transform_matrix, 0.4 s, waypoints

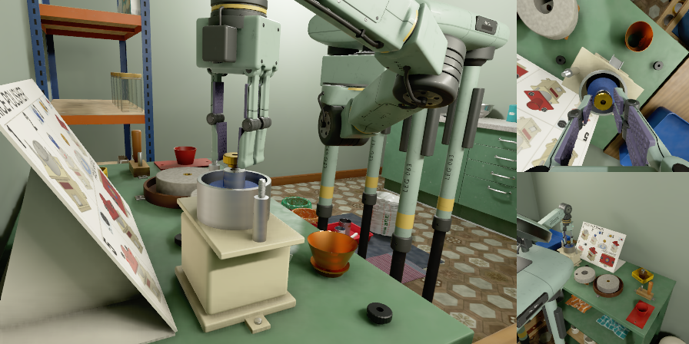R 727 235 1050, 0 0 -100, -39 92 0, 34. Base. Camera 965 590 1135, -60 -76 -26, -79 61 5
matrix: -0.922 -0.387 0.001 0.727 -0.387 0.922 -0.001 0.235 -0.001 -0.001 -1.000 1.050; gripper: 0.034
base: 0.000 0.000 0.000

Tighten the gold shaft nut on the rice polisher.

matrix: -0.289 -0.957 0.000 0.726 -0.957 0.289 0.001 0.235 -0.001 0.000 -1.000 1.050
